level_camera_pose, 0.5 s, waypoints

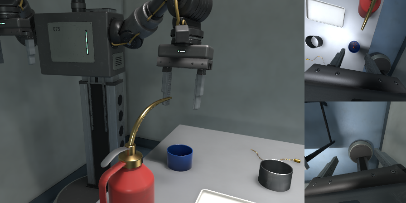R -423 79 759, 0 100 0, -96 0 28, 110. L 62 146 514, -8 98 -16, -89 0 45, 60. Camera 302, 0 27 96, 100 1 0
R394520440500600500404500528110 L516537379492598484411500545060

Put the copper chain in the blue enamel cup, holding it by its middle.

done
